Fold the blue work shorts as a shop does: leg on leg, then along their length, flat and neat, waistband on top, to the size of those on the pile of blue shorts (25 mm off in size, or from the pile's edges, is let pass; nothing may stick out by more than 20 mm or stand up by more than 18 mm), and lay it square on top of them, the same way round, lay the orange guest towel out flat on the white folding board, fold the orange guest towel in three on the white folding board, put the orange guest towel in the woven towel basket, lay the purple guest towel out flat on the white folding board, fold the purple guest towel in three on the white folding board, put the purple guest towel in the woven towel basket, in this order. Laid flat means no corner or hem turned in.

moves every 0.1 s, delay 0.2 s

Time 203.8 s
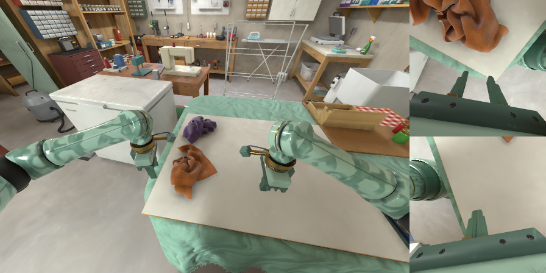C542 R548608308500600499517501599009e609573272 L454612328501600500515500401043e391566293 E508542

R488500512501508501506 L504497516501497498503
R485501514500510501500 L504497519501497497500
R483501516501511501506 L505496522501497497504
R481501518501512501500e481504511 L506496525501497497500
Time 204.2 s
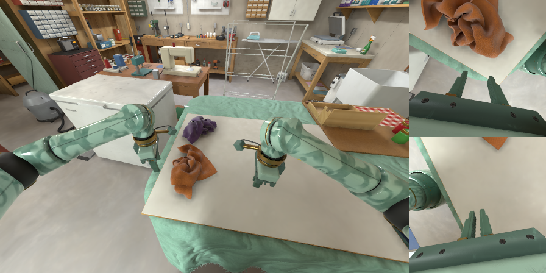C542 R543608313498600501528500596011e605573276 L456611335504600501518500402046e393566295 E508542

R480501520501514502505 L507496527501496497503
R479501521501515502500 L507497529501496496500
R477501522502515502506 L508497530502496496500
R477502522502515502500 L509498530502495496500
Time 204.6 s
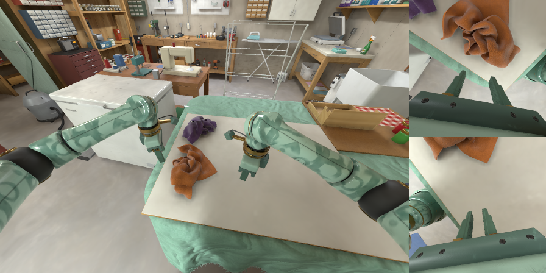C542 R535609321497600502546500589022e596573281 L459609346509600502523500403053e399566298 E508542

R478501522502515501505 L509499531502495496504
R478501522502515501500e473501509 L509500530502495496500
R479501521502514502505 L509500528502494496500
R481501519502513502500 L509500525503494496500
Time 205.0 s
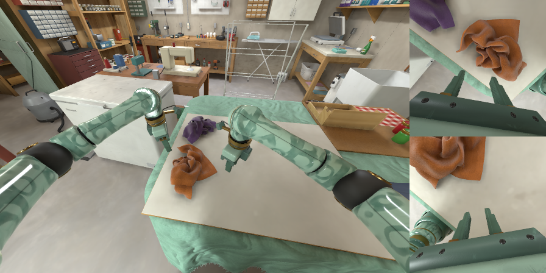C542 R525610331496600505565499576033e585573287 L463609360515599504530500405057e407566303 E508542

R483501517501512501503 L509500523503495496500
R485501515501510501500 L507500520502496497500
R487500513502508501500 L506501517502496497503
R490500510502507501500 L506501514
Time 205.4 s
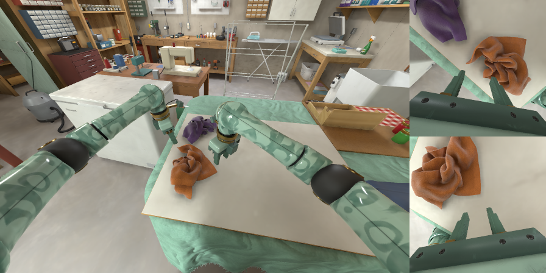C542 R517611340495600506579500562041e574572290 L466609371520598508538500407057e415567307 E508542

R491500508501506501503 L505500511501498498500
R493500507501505501500 L504500509501497498500
R494500506501504500500 L503501508
R496500503500502500500 L502500504
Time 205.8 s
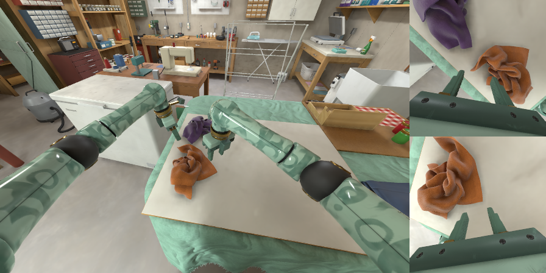C542 R512611344495600508585500553044e568571292 L469610377523597510542499409060e421566309 E508542

L501499501
hold
hold
hold
hold
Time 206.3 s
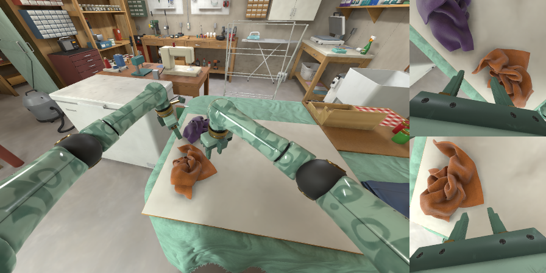C542 R511611346495599509586500551044e566570292 L470610379523597511543500410060e423565310 E508542

R501499499
hold
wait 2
R500502499 L500502500e501506499
R500509499e505505504 L500510500e500515500
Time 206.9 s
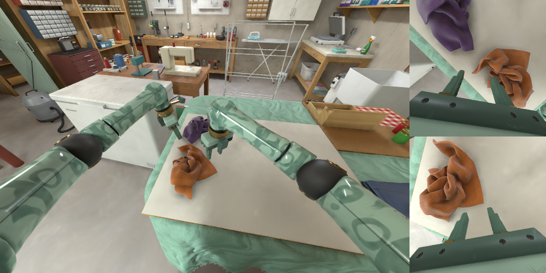C542 R511611346495599509586500551044e566570292 L470610379523597511543500410060e423565310 E508542

R500518500e508509507 L501519500e498523502
R500524501e509513508 L500524500e497527503
R500525500e508514508 L500525500e496527503
R500521499e508513508 L500522500e495524503
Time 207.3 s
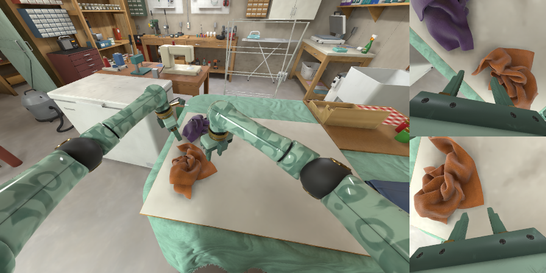C542 R511612344495599509586500551044e568569292 L469611378523597511543500410060e423568309 E508542

R500518499e508512509 L500518499e494522504
R500516499e508510510 L500514499e493521504
R500510499e508505510 L500509499e493517505
R500501499e506497507 L500501499
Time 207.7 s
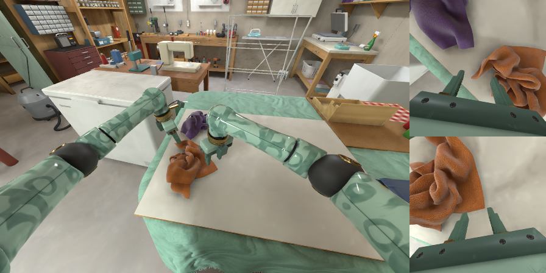C542 R510613340495599509586500551044e571565292 L469612373523597511543500410060e420568305 E508542

Re502495502
L500498499
hold
hold
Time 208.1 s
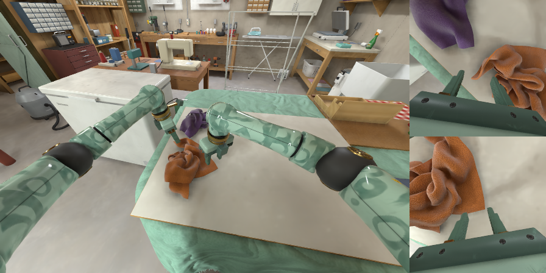C542 R510610338495599509586500551044e573561293 L468609372523597511543500410060e418569305 E508542

R500502500 L500502500
R500503500500501501500 L500503499501502500500
R500505500 L500505499501503500500
R500507500 L500506500500504500500
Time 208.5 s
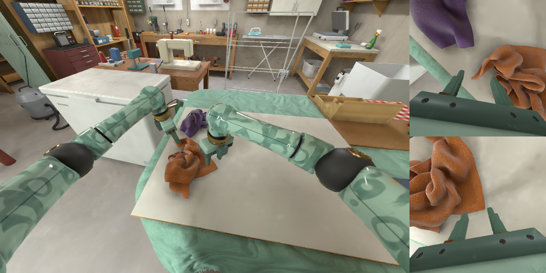C542 R510611338495599509586500551044e573561293 L468610372523597511543500410060e418569305 E508542

R500510501499500501500 L501508500500505500500
R501511501499501502500 L500510499500505500500
R501512501499501502500 L500511499500506500500
R500513501499501502500 L500512500500507500500
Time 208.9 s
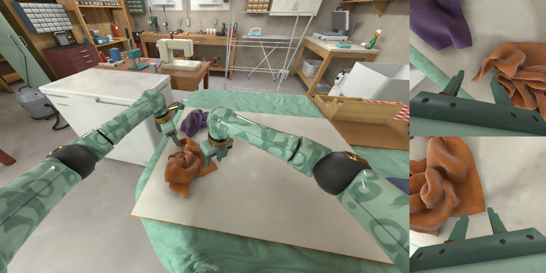C542 R510615339494599508587501550044e572564292 L469613372524597510537500407060e419570305 E508542

R500513501 L500512500500507500500
R500511501500501502500 L501510500500506500500
R500509501 L500508500500505500500
R500508500499501501500 L500506499500504500500
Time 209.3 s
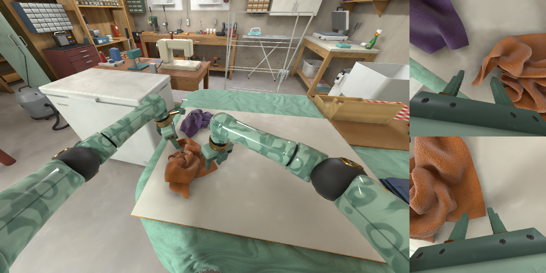C542 R510621339491599507587505549044e572567291 L469619372525597507526500403060e421572304 E508542

R500505500 L500505499500503500500
R500503500500500501500 L500504500500502500500
hold
hold
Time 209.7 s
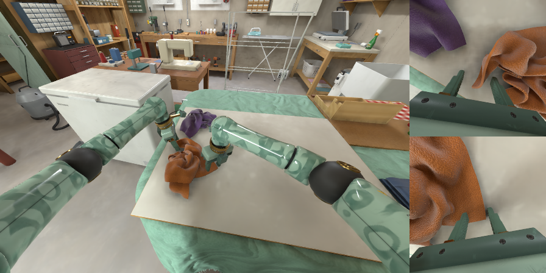C542 R510624340489599506588507548044e572569290 L469622372525597505521500402060e422573304 E508542

hold
hold
hold
L500499500
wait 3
R500502500500500500496 L500499500500500500493
R500502499
R499502499500500500497
